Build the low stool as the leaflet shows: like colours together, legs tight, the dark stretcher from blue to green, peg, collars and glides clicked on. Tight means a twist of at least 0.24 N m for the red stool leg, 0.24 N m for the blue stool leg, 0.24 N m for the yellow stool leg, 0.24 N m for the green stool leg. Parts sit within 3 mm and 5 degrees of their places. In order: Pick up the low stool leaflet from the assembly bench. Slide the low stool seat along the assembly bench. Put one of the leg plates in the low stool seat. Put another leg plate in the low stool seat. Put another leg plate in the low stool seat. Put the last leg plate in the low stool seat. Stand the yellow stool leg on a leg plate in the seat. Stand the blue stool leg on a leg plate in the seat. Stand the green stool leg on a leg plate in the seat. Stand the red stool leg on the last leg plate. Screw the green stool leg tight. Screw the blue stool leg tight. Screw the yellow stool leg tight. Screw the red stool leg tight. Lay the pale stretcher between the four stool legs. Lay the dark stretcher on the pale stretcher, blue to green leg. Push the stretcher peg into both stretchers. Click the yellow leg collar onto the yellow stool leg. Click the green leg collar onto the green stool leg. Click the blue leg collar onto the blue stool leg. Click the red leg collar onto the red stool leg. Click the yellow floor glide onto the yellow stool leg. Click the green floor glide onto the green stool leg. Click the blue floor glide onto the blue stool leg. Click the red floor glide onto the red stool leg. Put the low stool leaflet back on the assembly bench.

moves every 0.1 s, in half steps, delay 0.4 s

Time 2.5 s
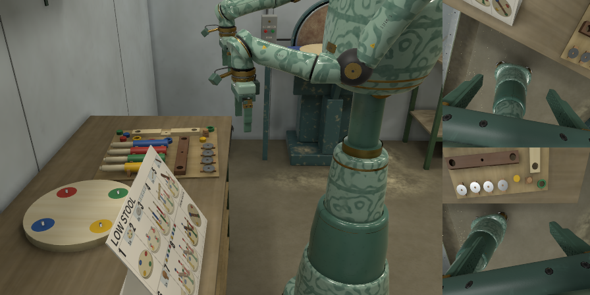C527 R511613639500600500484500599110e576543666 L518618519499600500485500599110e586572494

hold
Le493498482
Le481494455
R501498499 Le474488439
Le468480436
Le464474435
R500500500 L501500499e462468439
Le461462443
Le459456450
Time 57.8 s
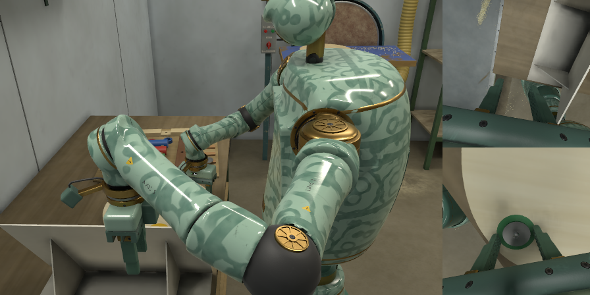C527 R484687519500600499405501530057e527639577 L466622382500600500507500600044e519585337

R504472552500514500500
R506482584500522500500
R510492608501528499506e563458561
R512498617501530499500e572454559
R510500622500532500500e570444557
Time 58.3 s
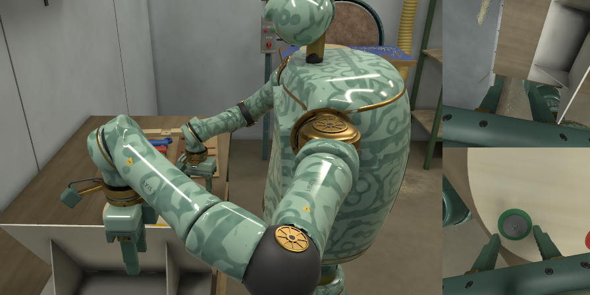C527 R484680521500600500405500531057e526635580 L466622382500600500507500600044e519585337

R507500622500532500500e563438550
R509500623500532500500
R510498622501532501500
R510498619503530500500
R509498615501528499500
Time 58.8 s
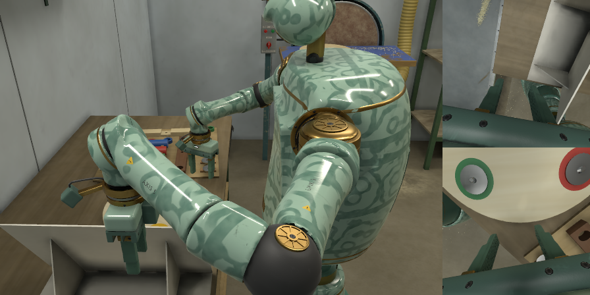C527 R486678546500600500415500552063e542622596 L466622382500600500507500600044e519585337

R506500600500526500500
R505500574501520501500
R504498544501512501500
R503498520
hold
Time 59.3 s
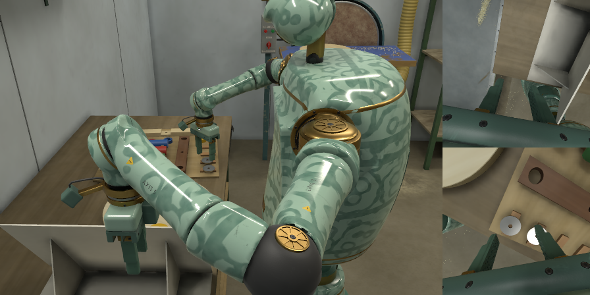C527 R488678580500600500434500575063e554603605 L466622382500600500507500600044e519585337

hold
hold
hold
hold
R500500497
hold
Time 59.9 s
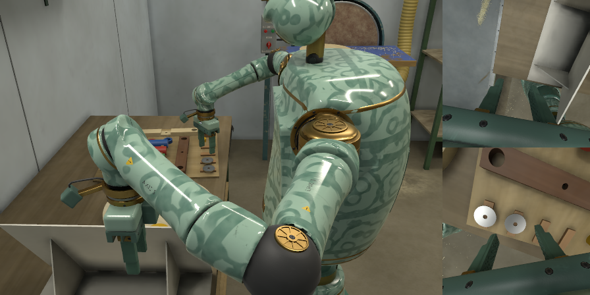C527 R489678594500600500444500583063e556598606 L466622382500600500507500600044e519585337

hold
R501524499500500500494
R501546499
R501550501
R501540501
R500528500
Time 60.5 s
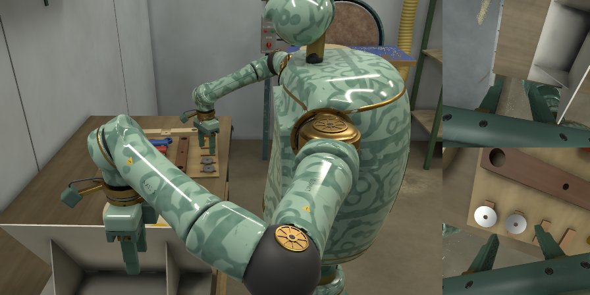C527 R489678594500600500444500583063e556598606 L466622382500600500507500600044e519585337

R500516500
R500508500
R500502500500500500460
R500500500500500500460
R500500500500500500460
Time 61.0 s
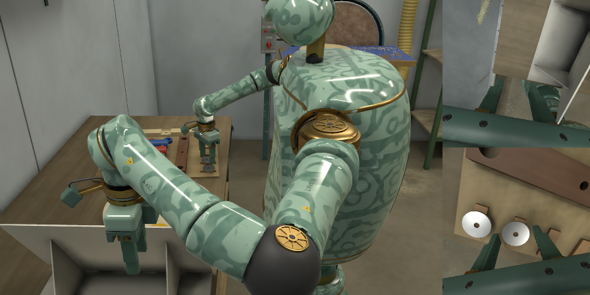C527 R489690594500600500444500583057e555606605 L466622382500600500507500600044e519585337

R500500500500500500490
R501498499500500500490
R501486499500500500490
R501472501
R500460500
R499454496
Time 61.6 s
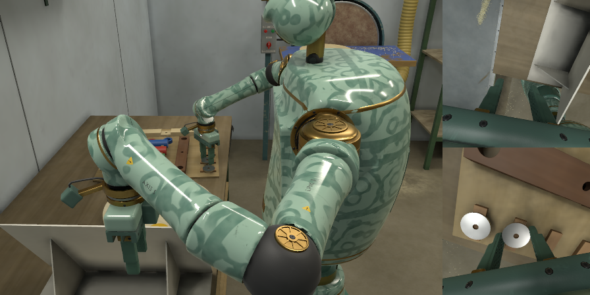C527 R489691594500600500444500583044e555607604 L466622382500600500507500600044e519585337

R486460483500494500500
R471470464500488500500
R450482437500480500500
R430492417500472500500
R419498406500468500500
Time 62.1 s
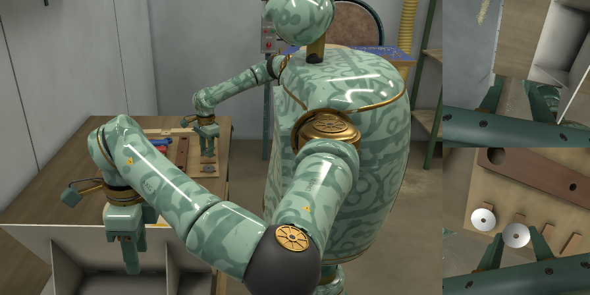C527 R488682593500600500444500583044e555602606 L466622382500600500507500600044e519585337

R416500400500468500500
R418502399500468500500
R419502400501466501500
R419502400500466503500
R416502397499466501500e412530413
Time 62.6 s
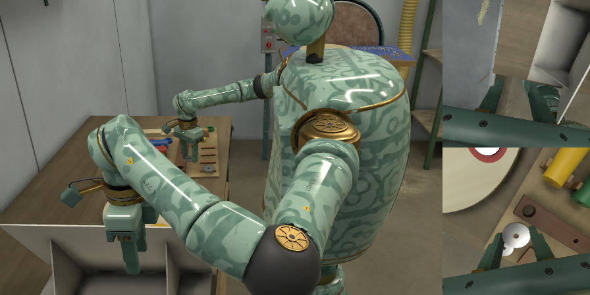C527 R471678573500600500426501567044e542618599 L466622382500600500507500600044e519585337

R416502400500466500500
R419502400501468501500
R418502399500468503500
R419504403499468504500
R425506409500468503500
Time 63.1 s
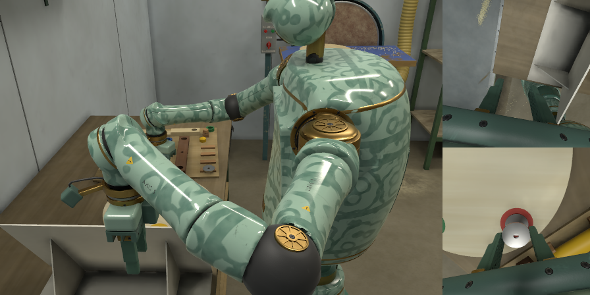C527 R448679545501600500408501539044e516629578 L466622382500600500507500600044e519585337

R433510420500472503500
R455510446500482503500
R476512470499490501500
R490510490
hold
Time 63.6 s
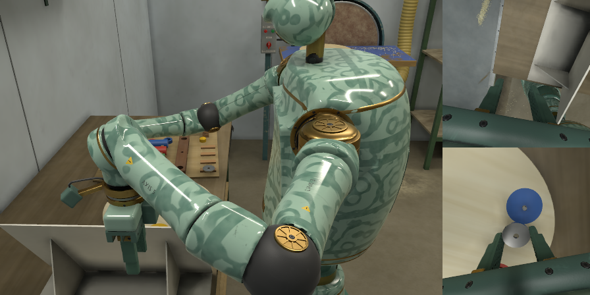C527 R426680518501600501400501510044e494626549 L465622382500600500507500600044e519585337

hold
hold
hold
hold
R500498503
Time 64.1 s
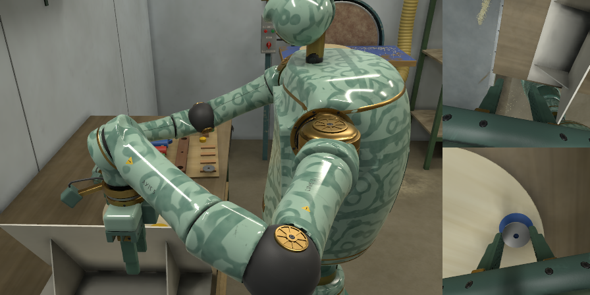C527 R421682512500600500400500503044e489621536 L466622382500600500507500600044e519585337

R501498504
hold
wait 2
R500502500
R500506500
R501510499
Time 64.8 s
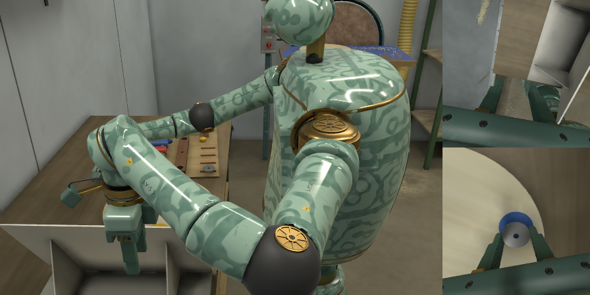C527 R421682513501600500400501503044e489621537 L466622382500600500507500600044e519585337

R501510499
R500510500
R501510501
R501510499
R500510500
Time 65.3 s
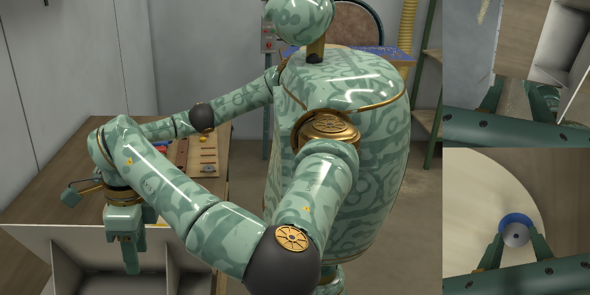C527 R421684513501600500400501503044e489621536 L466622382500600500507500600044e519585337

R500508500
R500508500
R503510500
R501498501500500500500
hold
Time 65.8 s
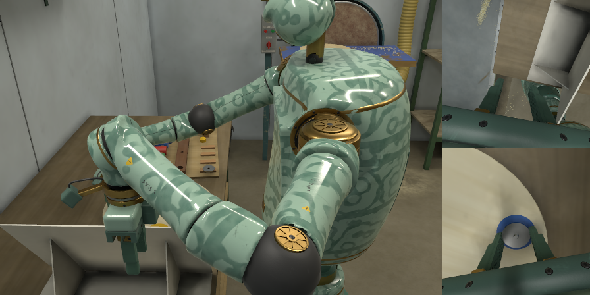C527 R421687513501600500400501503044e489622535 L466622382500600500507500600044e519585337

hold
hold
hold
hold
R501500499500500500513
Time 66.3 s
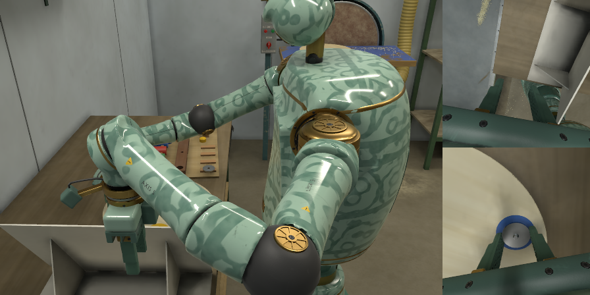C527 R421687513500600500400500503044e489622535 L465622382500600500507500600044e519585337

hold
hold
hold
R501496501
R501480501
R503464503
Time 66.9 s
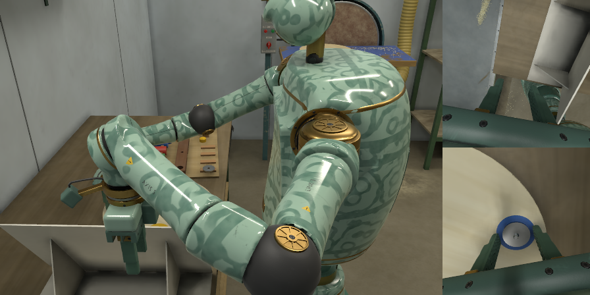C527 R421687513500600500400500503057e489622535 L466622382500600500507500600044e519585337

R518462516500506500500
R538470533500514500500
R562480557500524500500
R580490576499534499505
R593496586499538499500
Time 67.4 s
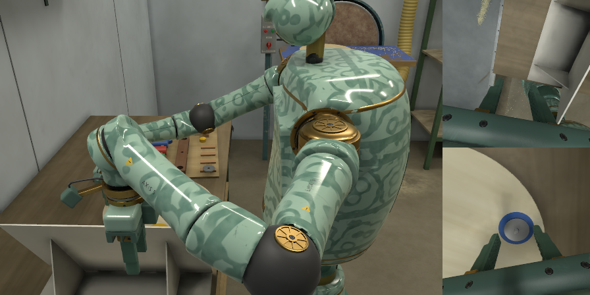C527 R422682513500600500400500504057e490622537 L466622382500600500507500600044e519585337

R595500589500538497500
R598502591500540497500
R601500591500540497500
R600500590500540497500
R598500591500540497500
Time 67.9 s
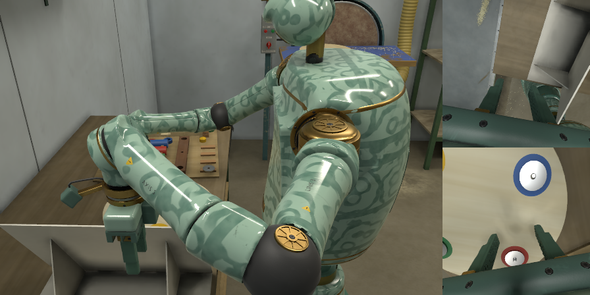C527 R441678531498600500405498531062e504631562 L466622382500600500507500600044e519585337

R598502591499540499500
R597500590499540499500
R593500586500538497500
R587500580500534497500
R564500560499526499500
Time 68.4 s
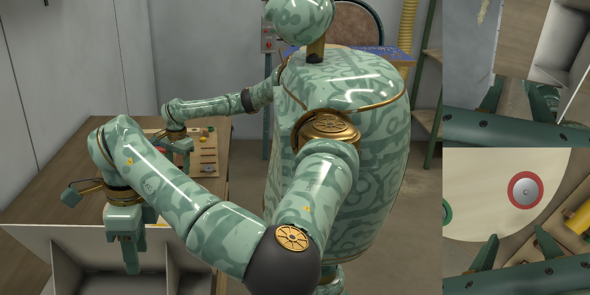C527 R468678556499600501423499564062e529627589 L466622382500600500507500600044e519585337

R541498539500518500500
R520498520
R507500507
hold
hold
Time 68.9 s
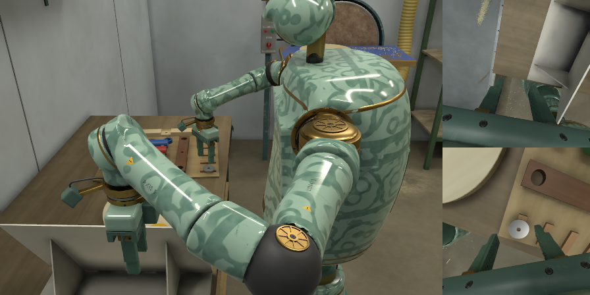C527 R488678575499600500445499583062e553607604 L466622382500600500507500600044e519585337

R500522500499506499495
R500546500499512499500
R500550500
R500542500500502500500
R501528499
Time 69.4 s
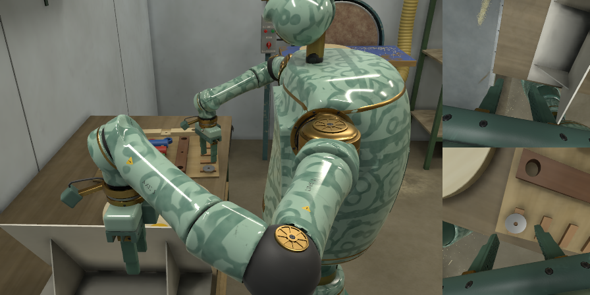C527 R491679578499600501448499586062e555603605 L466622382500600500507500600044e519585337

R503516500
R501508501
R500504500500500500460
R500500500500500500460
R500498500500500500460
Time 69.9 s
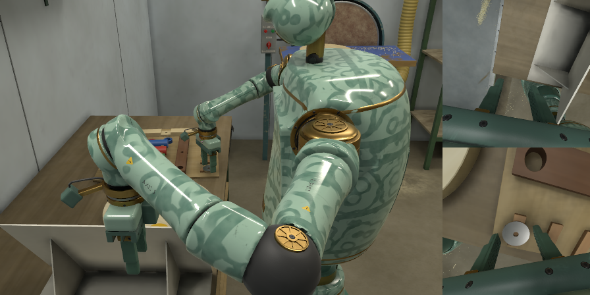C527 R491690578500600500452500588057e554611603 L466622382500600500507500600044e519585337

R500498500500500500490
R500496500500500500490
R500486500500500500490
R500472500
R501460499
R501456496
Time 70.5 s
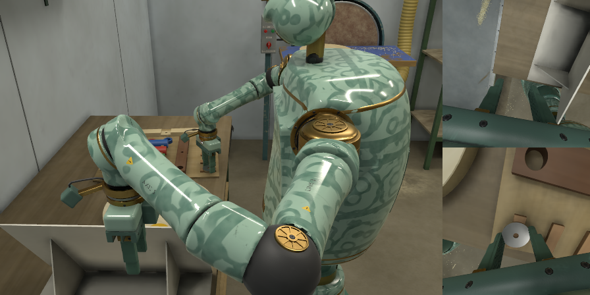C527 R491691578500600500452500588042e554611603 L466622382500600500507500600044e519585337

R493462482500502500500
R483470460500504500500
R475482429500508500500
R466492405500510500500
R459498389500512500500e433586451
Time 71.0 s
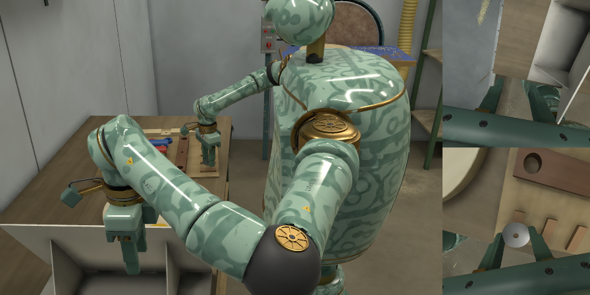C527 R491683577500600500452500588042e554606605 L466622382500600500507500600044e519585337

R456500386499512499500
R457502385500512500500
R456502384499512501500
R457502385499512501500
R457502385499512501500e422534420
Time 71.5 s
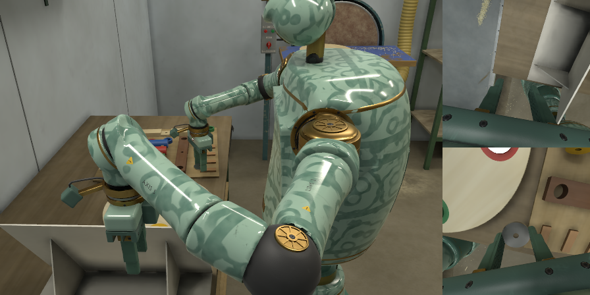C527 R483678557500600500460500591042e543621597 L466622382500600500507500600044e519585337

R457502385499514501500e424528412
R457502385500514500500e429518407
R459502386499512501500e436510403
R457502385499512501500e444506400
R461504395499512501500e456504403
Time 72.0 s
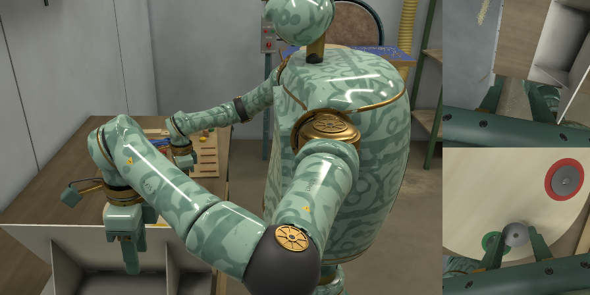C527 R470679525500600500470500595042e520633578 L466622382500600500507500600044e519585337

R467508409499510501500
R478510440
R488508467499504501500
R496506487
R500502497499500501500
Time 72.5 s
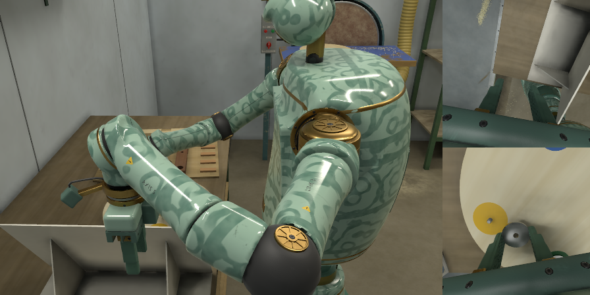C527 R459680494501600500482500598042e502636551 L466622382500600500507500600044e519585337

hold
R501500501
hold
R501504501
R504508501
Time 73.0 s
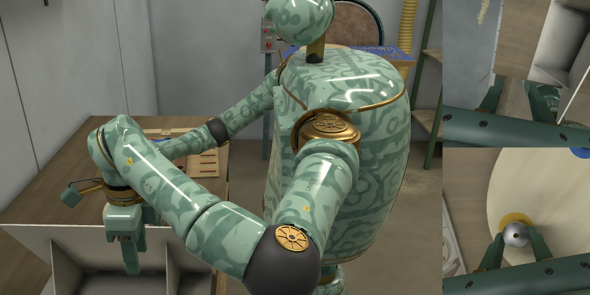C527 R455682484500600500485500599042e500636542 L466622382500600500507500600044e519585337

R503510500
R501510501
R501510501
R501510501
R503510500
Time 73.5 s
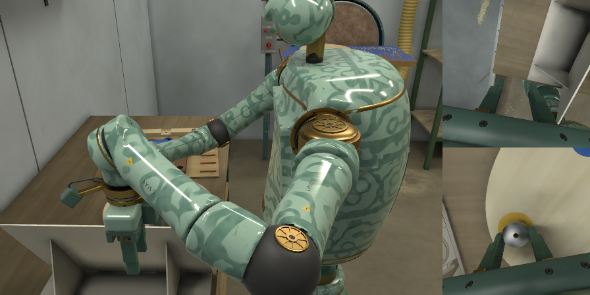C527 R456683485500600500485500599042e500636542 L466622382500600500507500600044e519585337

R503510500
R500510500
R500510500
R501498501
hold
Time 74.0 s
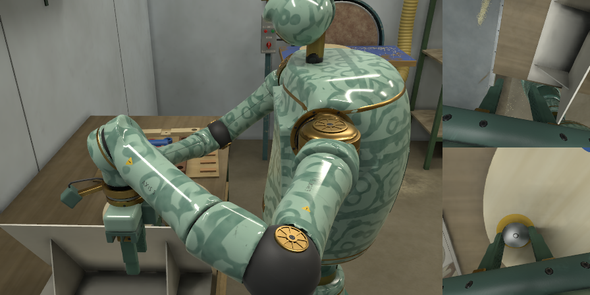C527 R456686485500600499485501599042e501638541 L466622382500600500507500600044e519585337

hold
hold
hold
hold
R500500500500500500515
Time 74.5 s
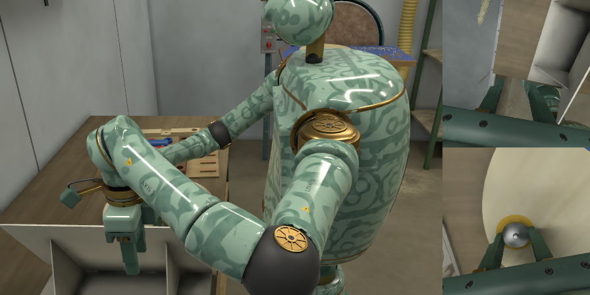C527 R456687485500600500485500599042e501638541 L465622382500600500507500600044e519585337

hold
hold
hold
R501494501
R501476501
R497460503500502500500
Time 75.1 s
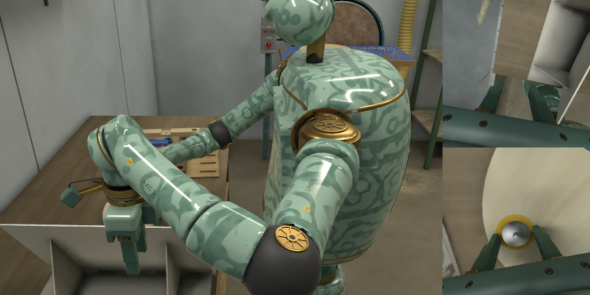C527 R456687485500600500485500599057e501638541 L466622382500600500507500600044e519585337

R486460511500504500500
R467464524500508500490
R444468540501512499500
R426472553500516500500
R419476560500518500500
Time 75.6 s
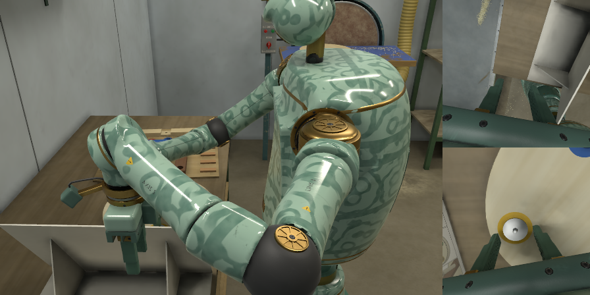C527 R456682485500600500486500599057e500636542 L466622382500600500507500600044e519585337

R417478561500518500500
R419480560500518500500
R427482554500518503500
R446486539500512503500
R466490525501508501500
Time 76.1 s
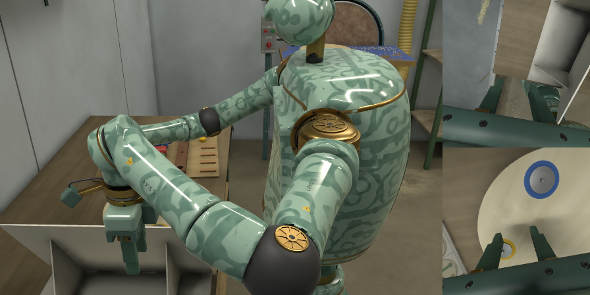C527 R437674498501600500500500600047e494628544 L466622382500600500507500600044e519585337

hold
R497498503
hold
hold
B500499500
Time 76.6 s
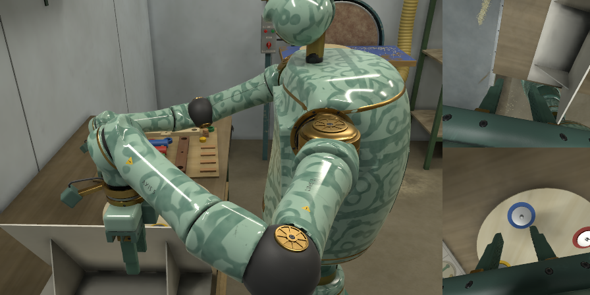C527 R422670509501600500512500599047e488618539 L466622382500600500507500600044e519585337

B500494501
B499486503
B498478505
B498470507
B497462508
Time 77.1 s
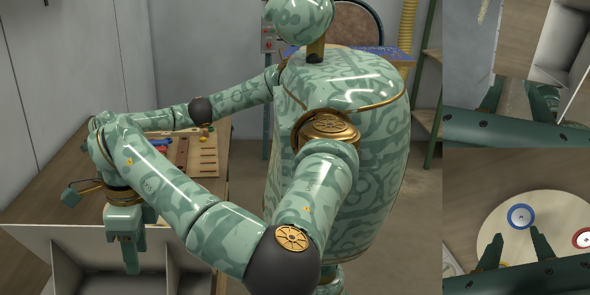C527 R422670509500600500512500599047e488618540 L466622382500600500507500600044e519585337

B497455509
B497450511
B497446512
B496443512
B496440513
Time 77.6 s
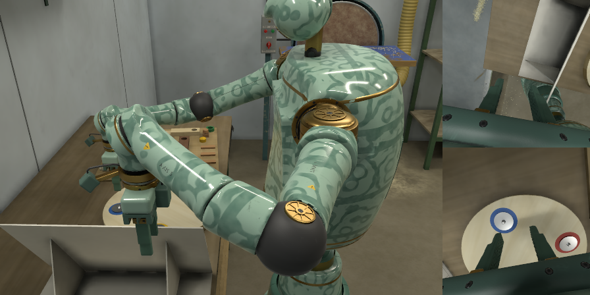C527 R423670522500600500509500600047e488618552 L470622396500600500505500600044e523585350

B496440513
B496441512
B496443512
B497447512
B497452510
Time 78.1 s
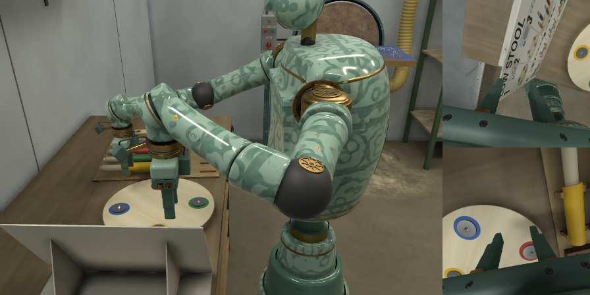C527 R425670546500600500505500600047e488618578 L477622422500600500500500600044e532585378

B497458509
B498465508
B498472506
B498481504
B499489502
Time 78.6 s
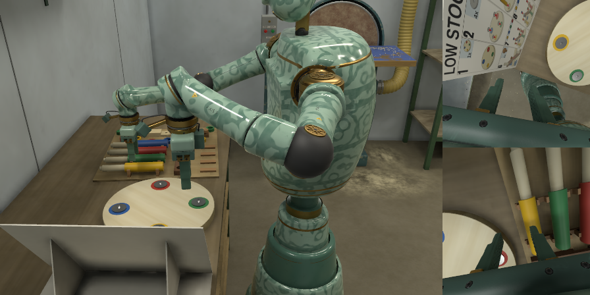C527 R425670569500600500500500600047e487618604 L483622448500600500496500600044e540585406

hold
hold
hold
hold
hold
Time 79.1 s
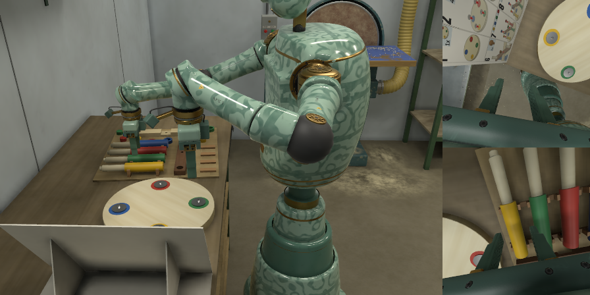C527 R425670578500600500499500600047e486618616 L485622458500600500494500600044e543585419

R500512494500498500500
R499528490
R500544494500498500500
R501554499
R501554501
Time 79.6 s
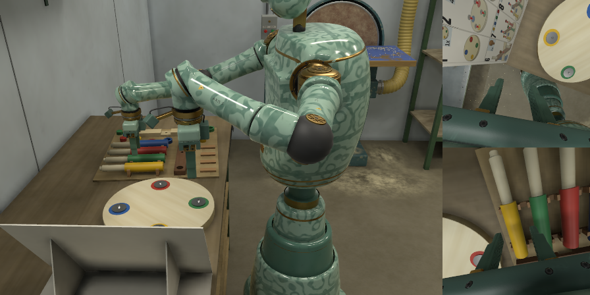C527 R425670578500600500498500600047e486618616 L485622457500600500494500600044e543585419

R500544500
R500532500
R500518500
R501510501
R501504501499500501460
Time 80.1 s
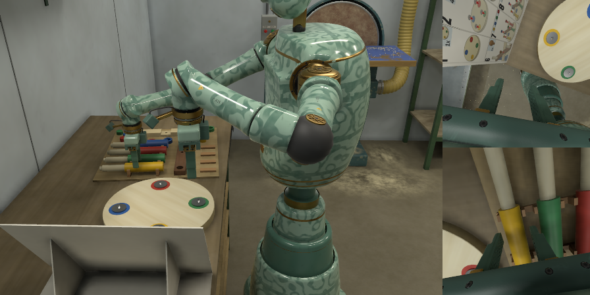C527 R425683576501600500497500600047e488620612 L485622457500600500494500600044e543585419

R500500500499500501460
R500498500500500500462
hold
R500496500
R501484501
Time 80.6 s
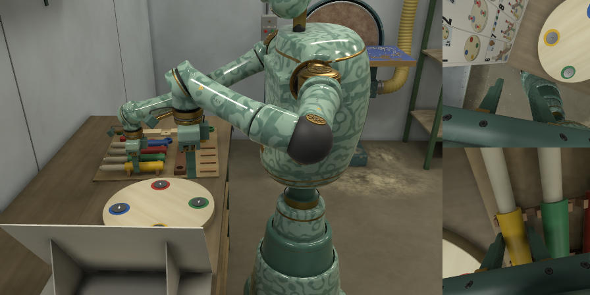C527 R425687576500600500497500600038e488622610 L485622457500600500494500600044e543585419

R501470501
R501460501
R501454501500498500500
R511456500500490500500
R524462502500478500500 L501498504
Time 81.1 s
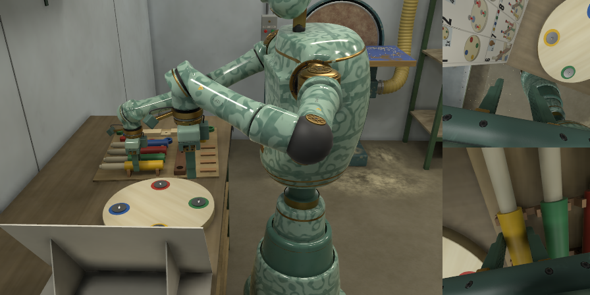C527 R425686576500600500497500600035e488621611 L485622457500600500494500600044e543585419

R540470503500460500500 L500498520500506500500
R551474503499446501500 L498496541500514500500
R554482503494444508500 L494496573500526500500
R550486499487446515500 L492494600500534500500
R544488496477450525500 L492492617500538500500
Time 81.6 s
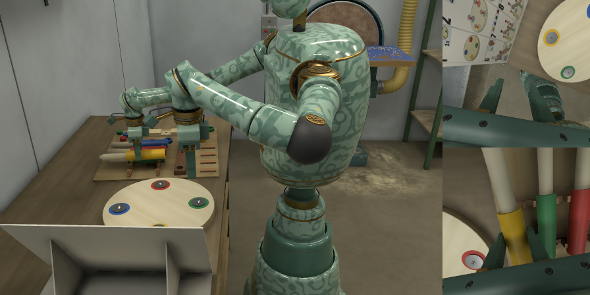C527 R428674577499600500485500599035e488622617 L485622458500600500494500600044e543585419

R538486496470454532500 L490492622500540500500
R537484495467456535500 L490492627501542501500
R537484492464458535500 L490492627503544500500
R538484490460458534500 L492494626503544500500e412504584
R541482490460458531500 L489494626501542501500e416504597
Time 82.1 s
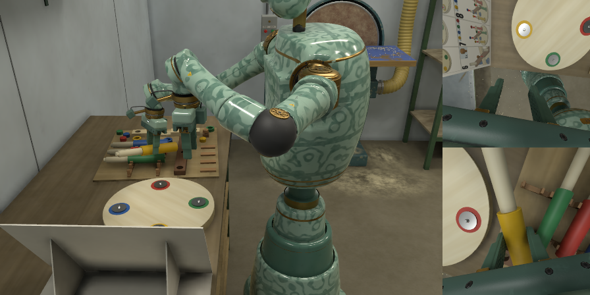C527 R441670576485598484439504579035e496631634 L482621482500600499523501597044e527584426

R544480491456458524500 L490492627500542500500e423500607
R547480491453458518500 L490492627500542500500e434502610
R545480492450458515500 L489494626503542500500e447502611
R547478493449460514500 L489494623503542500500e458506614
R550476493449462514500 L490492624501542501500e466510623
